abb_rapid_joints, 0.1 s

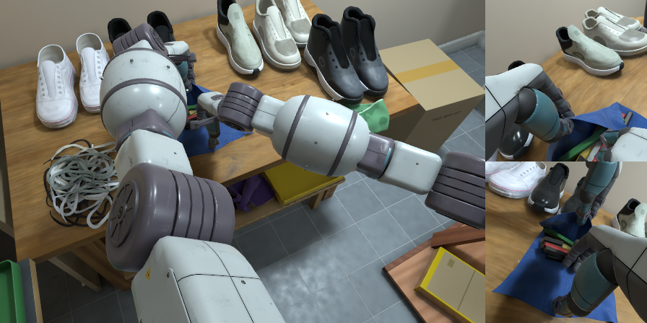R joints 61 9 -51 68 10 -61 58, 870 46 784, 8 13 -99, 99 -13 7, 61, tips 21 15 154, 30 97 155, 6 97 155. L joints 81 4 -41 24 63 -47 -22, 1001 46 852, -2 -19 -98, -90 44 -6, 0, tips 20 -47 152, 29 -62 154, 7 -61 152. Torso joints 520. Base. Camera 310 220 1495, 50 -25 -83, -43 -90 1
T_ROB_R: MoveAbsJ [60.6,9.3,-51.2,67.7,9.6,-60.8,57.5], vmax, fine, tool0;
T_ROB_R: g_MoveTo 61.3;
T_ROB_R: Set_thumb [21.3,15.3,153.8];
T_ROB_R: Set_index [29.9,97.0,155.1];
T_ROB_R: Set_middle [5.9,97.1,154.7];
T_ROB_L: MoveAbsJ [81.0,4.3,-41.4,24.3,62.8,-46.5,-22.3], vmax, fine, tool0;
T_ROB_L: g_MoveTo 0.0;
T_ROB_L: Set_thumb [20.5,-46.6,151.9];
T_ROB_L: Set_index [29.2,-61.8,153.8];
T_ROB_L: Set_middle [6.6,-61.3,152.3];
Set_torso [520.1];
Set_base [0.0,0.0,0.0];

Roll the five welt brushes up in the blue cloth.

T_ROB_R: MoveAbsJ [60.4,9.5,-51.4,67.6,9.3,-60.1,57.3], vmax, fine, tool0;
T_ROB_R: g_MoveTo 56.3;
T_ROB_R: Set_thumb [20.4,20.0,153.7];
T_ROB_R: Set_index [29.9,97.4,155.2];
T_ROB_R: Set_middle [6.0,96.9,154.7];
T_ROB_L: MoveAbsJ [81.2,4.1,-41.2,23.7,63.0,-46.4,-22.7], vmax, fine, tool0;
T_ROB_L: Set_thumb [22.6,-57.0,148.6];
T_ROB_L: Set_index [28.9,-54.8,150.8];
T_ROB_L: Set_middle [6.1,-60.4,152.0];
